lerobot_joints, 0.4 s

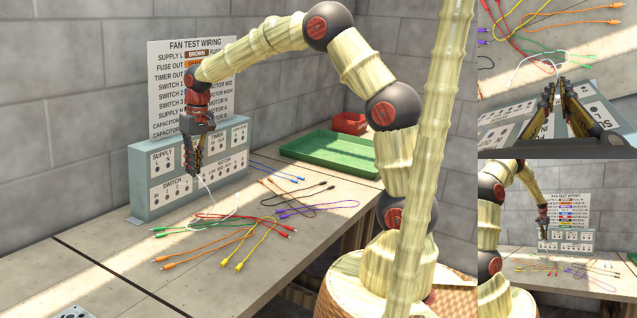R joints 1 17 20 82 -2 56 16, 670 -18 179, 7 -3 -100, 29 96 0, 11. Torso joints 126. Base. Camera -177 928 681, 55 -76 -35, -80 -60 4
{"j1.pos": 1.1, "j2.pos": 17.0, "j3.pos": 20.2, "j4.pos": 81.9, "j5.pos": -1.7, "j6.pos": 56.4, "j7.pos": 16.4, "grip.pos": 8, "t1.pos": 125.6, "forward.pos": 0.0, "left.pos": 0.0, "turn_left.pos": 0.0}

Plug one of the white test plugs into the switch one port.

{"j1.pos": -0.8, "j2.pos": 22.1, "j3.pos": 23.6, "j4.pos": 81.2, "j5.pos": -0.4, "j6.pos": 48.2, "j7.pos": 1.2, "grip.pos": 0, "t1.pos": 125.6, "forward.pos": 0.0, "left.pos": 0.1, "turn_left.pos": 0.0}
